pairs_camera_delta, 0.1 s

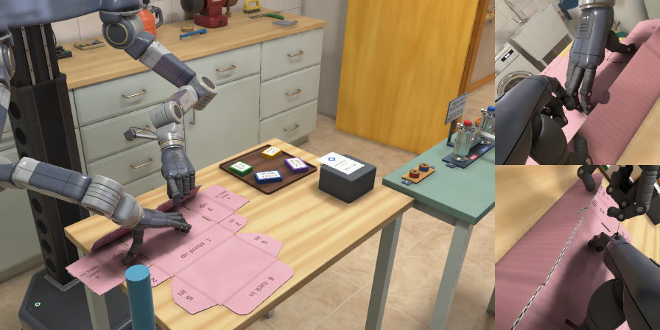R -222 201 1178, 7 89 44, 62 -39 69, 96, tips 16 -37 105, 20 130 107, 2 133 107, -13 131 105, -30 124 84. L -190 98 1256, 1 97 26, -34 -24 91, 23, tips 15 -21 106, 16 -76 109, 6 -44 75, -10 -40 66, -21 -39 59. Base. Camera 741, 1 -88 -48

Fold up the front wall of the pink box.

R: position x=-3 y=+14 z=+8 rotation rx=-1.0 ry=-1.1 rz=+1.2 thumb thumb_x=-1 thumb_y=+4 thumb_z=+4 index index_x=+2 index_y=-2 index_z=+1 middle middle_x=+2 middle_y=-15 middle_z=+7 ring ring_x=+0 ring_y=+0 ring_z=+0 little little_x=+0 little_y=+1 little_z=-1 | L: position x=-17 y=-12 z=+21 rotation rx=+1.7 ry=+5.0 rz=+3.4 grip=-1 thumb thumb_x=-1 thumb_y=+0 thumb_z=+0 index index_x=+0 index_y=+2 index_z=-1 middle middle_x=+0 middle_y=+0 middle_z=+0 ring ring_x=+0 ring_y=+0 ring_z=+0 little little_x=+0 little_y=+0 little_z=+0 | base forward=+0 left=+0 turn_left=+0.0
